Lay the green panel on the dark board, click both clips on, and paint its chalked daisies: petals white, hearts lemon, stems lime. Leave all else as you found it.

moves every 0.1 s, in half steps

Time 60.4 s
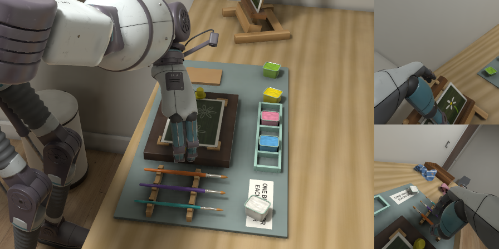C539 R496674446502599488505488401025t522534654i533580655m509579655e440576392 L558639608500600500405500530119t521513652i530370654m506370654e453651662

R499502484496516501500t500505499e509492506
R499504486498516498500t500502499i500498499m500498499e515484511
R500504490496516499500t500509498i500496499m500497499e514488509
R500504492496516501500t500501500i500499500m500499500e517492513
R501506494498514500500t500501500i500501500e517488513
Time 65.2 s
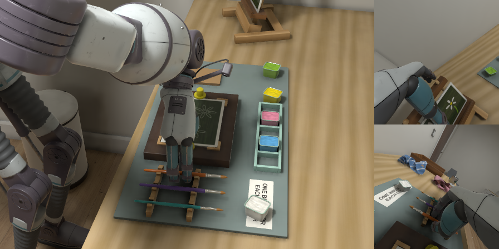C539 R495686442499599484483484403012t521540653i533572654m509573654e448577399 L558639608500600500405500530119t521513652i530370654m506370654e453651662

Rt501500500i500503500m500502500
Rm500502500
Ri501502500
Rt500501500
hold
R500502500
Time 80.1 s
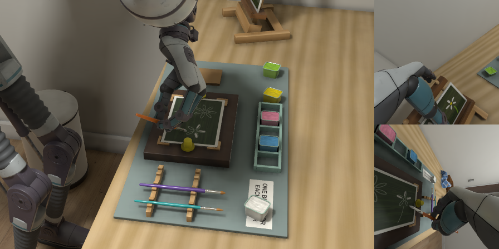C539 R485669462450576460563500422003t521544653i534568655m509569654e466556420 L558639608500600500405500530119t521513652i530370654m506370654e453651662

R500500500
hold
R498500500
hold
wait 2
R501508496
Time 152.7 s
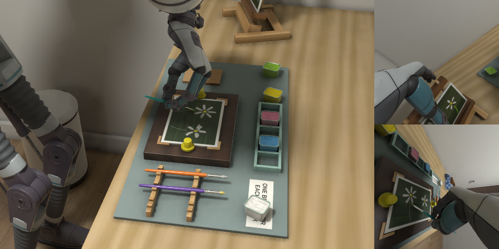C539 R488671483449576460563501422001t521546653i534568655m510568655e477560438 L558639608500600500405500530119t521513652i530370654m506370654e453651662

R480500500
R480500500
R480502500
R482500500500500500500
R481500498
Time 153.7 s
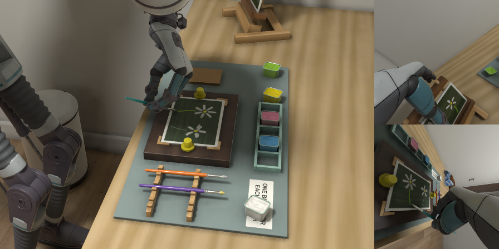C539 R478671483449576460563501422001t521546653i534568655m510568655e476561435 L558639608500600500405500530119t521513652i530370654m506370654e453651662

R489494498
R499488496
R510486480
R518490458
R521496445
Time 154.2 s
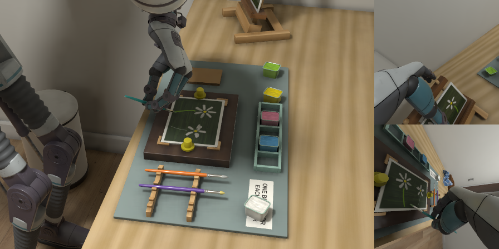C539 R479669478449576460563501422001t521546653i534568655m510568655e473558431 L558639608500600500405500530119t521513652i530370654m506370654e453651662

R521500443
R523502444
R521504451
R514504469
Ri499493498m498491496
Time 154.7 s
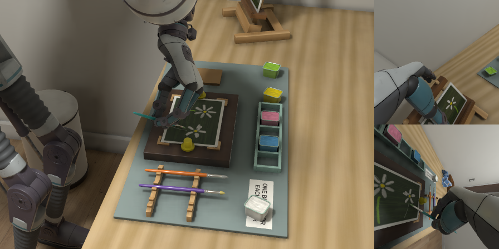C539 R484670465449576460562501422001t521546653i534568655m510568655e468555423 L558639608500600500405500530119t521513652i530370654m506370654e453651662

hold
hold
hold
R500506500
R500512498
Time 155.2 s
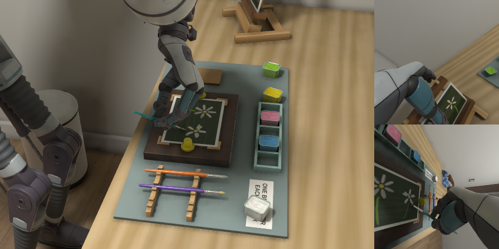C539 R484670465449576460563501422001t522546653i534569655m508568655e468556423 L558639608500600500405500530119t521513652i530370654m506370654e453651662

R494510499
R486504501
R482502504e500496500
R482500504e503496505
R485500505
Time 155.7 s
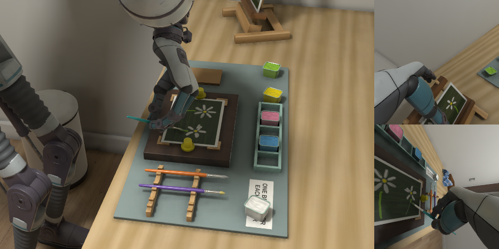C539 R481671465449576460563501422001t522546653i534569655m508568655e468556423 L558639608500600500405500530119t521513652i530370654m506370654e453651662

R485502505500500500500
R487498505
R485500507
R485502507
R486502509t501515495i498492497m500493496
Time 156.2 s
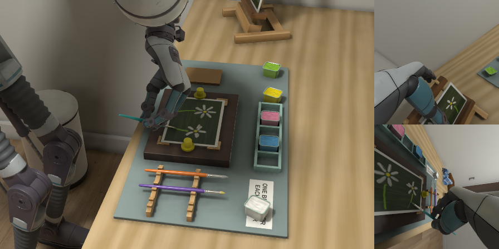C539 R477671467450577460563501422001t522546653i534569655m508568655e469557423 L558639608500600500405500530119t521513652i530370654m506370654e453651662

R486500509
R487498509
R493494506
R500488500
R507482482
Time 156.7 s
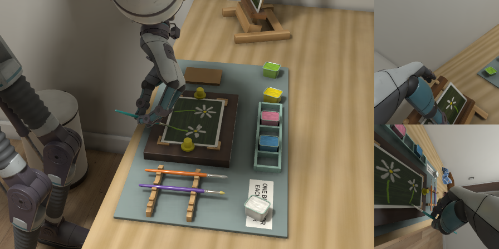C539 R475670468449576460563501422001t522546653i534568655m509568654e469556424 L558639608500600500405500530119t521513652i530370654m506370654e453651662

R509482463
R511486453
R509494455
R507498472
hold
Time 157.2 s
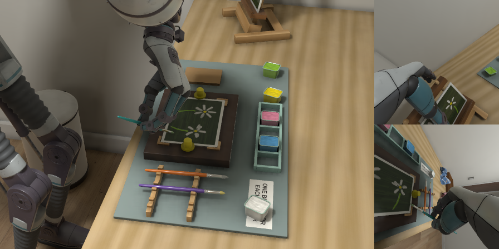C539 R477667459449576460563501422001t522546653i534568655m509568654e463552417 L558639608500600500405500530119t521513652i530370654m506370654e453651662

hold
hold
R500500500
hold
R507502507
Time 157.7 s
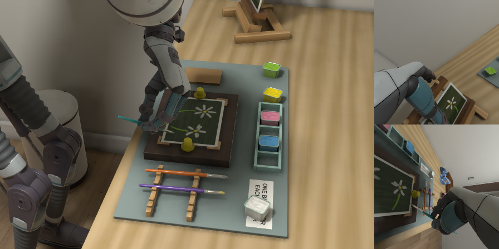C539 R477667459449576460563501422001t522546653i534568655m509568654e463552417 L558639608500600500405500530119t521513652i530370654m506370654e453651662

R520506520
R529510531
R533510532
R526510525
R511508512
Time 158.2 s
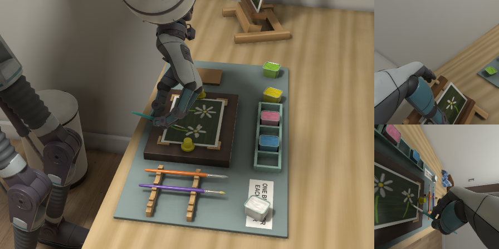C539 R484669466449576460563501422001t522546653i534568655m509568654e468555423 L558639608500600500405500530119t521513652i530370654m506370654e453651662

R500508502
R500508498
R496508499
R490504502
R484502503
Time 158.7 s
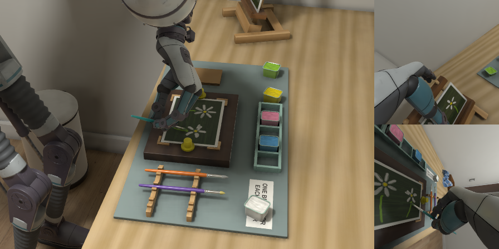C539 R483671466449576460563501422001t522546653i534568655m509568654e469556424 L558639608500600500405500530119t521513652i530370654m506370654e453651662

R484500503
R484500503
R484500503
R483500506500500500500
R485500507
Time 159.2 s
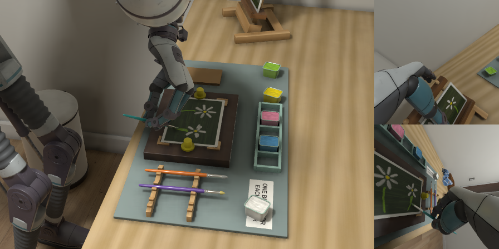C539 R478671467450577460563501422001t522546653i534568655m509568654e469557423 L558639608500600500405500530119t521513652i530370654m506370654e453651662

R486500509
R486502509
R486502509t500514495m500493497
R487500509
R491496506
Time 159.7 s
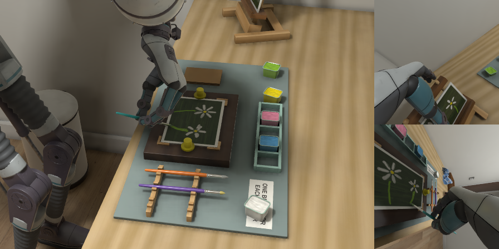C539 R475671469450577460563501422002t521546653i534568655m509568655e469558424 L558639608500600500405500530119t521513652i530370654m506370654e453651662

R495490505
R502484491
R509482472
R511484455
R512490451
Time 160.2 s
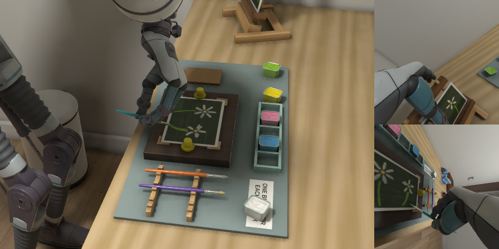C539 R476668465449576460563501422002t521546653i534568655m510568655e466554420 L558639608500600500405500530119t521513652i530370654m506370654e453651662

R508496462
R505498483
hold
hold
hold
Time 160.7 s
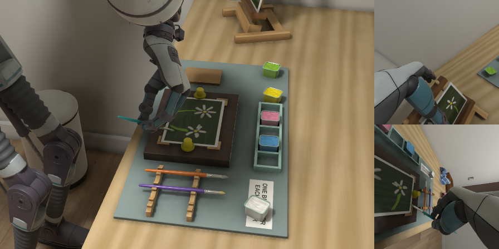C539 R477667460449576460563501422002t521546653i534568655m510568655e463552417 L558639608500600500405500530119t521513652i530370654m506370654e453651662

hold
R512506510
R527510521
R534512528e525508534
R532512526
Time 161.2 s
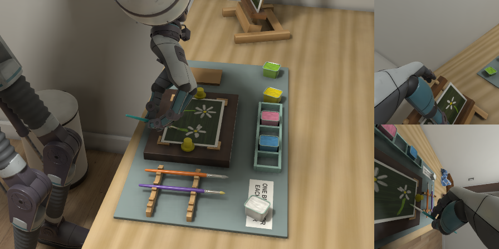C539 R481669463449576460563501422002t521546653i534568655m510568655e467554421 L558639608500600500405500530119t521513652i530370654m506370654e453651662

R520510516
R505508505
R500508498
R498508498
R494506501
